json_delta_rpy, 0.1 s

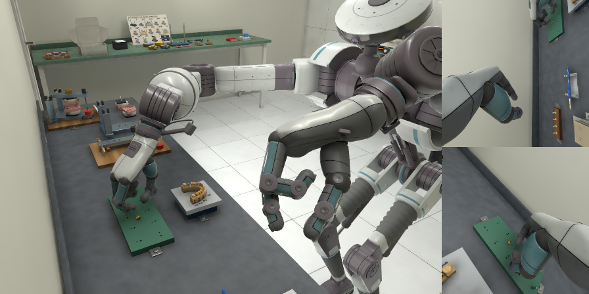R 896 -23 35, 0 0 -100, 92 39 0, 6, tips 24 39 133, 26 78 136, 9 55 93. L 807 422 263, 54 46 -70, -71 70 -8, 10, tips 21 -36 153, 23 -80 155, 9 -55 93. Base. Camera 1046 670 527, -43 -79 -44, -88 48 0

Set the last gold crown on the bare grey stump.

{"right": {"position": {"x": -1.3, "y": -0.3, "z": -4.1}, "rotation": {"roll": -0.4, "pitch": 0.0, "yaw": -2.2}}, "left": {"grip": 0.08}}
